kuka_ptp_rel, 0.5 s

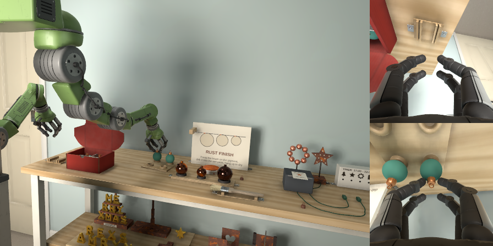R joints 5 37 20 40 158 78 68, 773 -259 84, 50 -5 -87, 9 100 0, 22, tips 19 -17 147, 18 20 146, -18 20 146, -18 -19 146. L joints 6 -14 43 101 134 125 49, 533 250 163, 49 8 -87, -17 99 0, 21, tips 18 19 147, 18 -19 146, -18 -19 147, -18 19 147. Torso joints 738. Base. Camera -642 -819 477, 95 28 -16, 29 -96 5

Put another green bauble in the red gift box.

R: PTP_REL {A1 0.00, A2 0.05, A3 -0.05, A4 -0.04, A5 0.01, A6 -0.03, A7 0.01}
R: GRIP(8.2)
R: SET_thumb({thumb_x 0.0, thumb_y 4.2, thumb_z 0.2})
R: SET_index({index_x 0.0, index_y -2.5, index_z 0.2})
R: SET_middle({middle_x 0.0, middle_y -5.6, middle_z 0.0})
R: SET_ring({ring_x 0.0, ring_y 5.6, ring_z 0.0})
L: GRIP(21.4)
